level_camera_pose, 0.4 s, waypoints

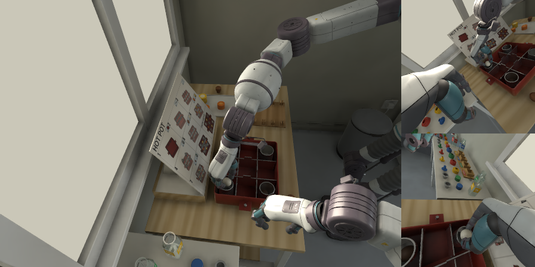R 24 823 496, 11 99 9, -74 15 -65, 13, tips 22 33 154, 23 79 155, 9 54 87. L 157 715 282, 0 100 0, 91 0 -42, 44, tips 21 -26 153, 30 -90 155, 6 -90 154. Base. Camera 928, -6 74 67, 100 9 0
R506706374511599509426515435013t500500500i500500500m500500500 L539679321500600500591500458044t500500500i500500500m500500500 B500500500

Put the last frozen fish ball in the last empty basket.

R506706374511599509426514435015t500499500i500501500
